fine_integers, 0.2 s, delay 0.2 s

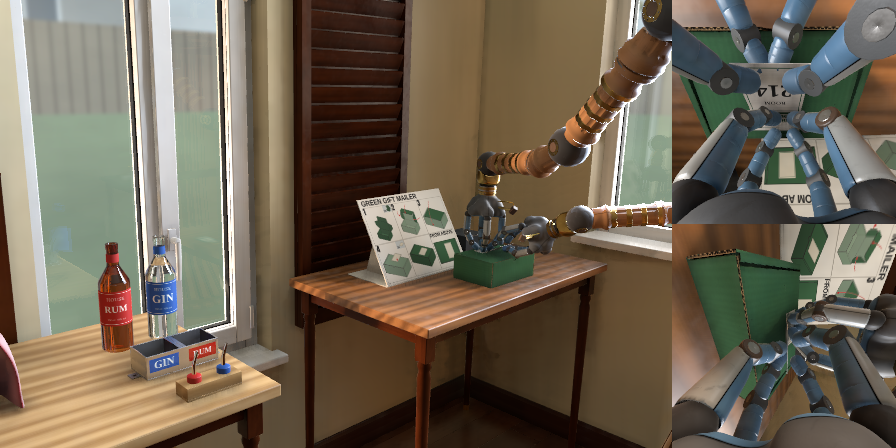R 653 -81 116, 88 -4 -47, 31 -72 63, 14, tips 0 -7 177, 29 0 177, 0 27 178, -10 4 179. L 745 -73 104, 3 0 -100, -68 73 -2, 19, tips 0 19 179, 19 0 179, 0 -19 179, -19 0 179. Base. Camera -478 1715 623, 72 -66 -21, -67 -74 1
65300,-8136,11584,22230,8736,13083,1391,0,-665,17734,2879,18,17688,25,2687,17772,-1022,386,17873,74464,-7278,10350,-11369,28989,-149,1902,0,1932,17879,1917,35,17877,0,-1930,17871,-1950,-5,17880,0,0,0

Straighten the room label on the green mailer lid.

62908,-8166,11665,22221,8727,13078,67,0,-81,17378,3188,18,17688,25,2995,17772,218,1,17121,73863,-7188,9722,-11376,28999,-153,2809,0,2314,17984,2455,-229,18067,-5,-2432,18074,-2316,-68,18067,15,-3,-2
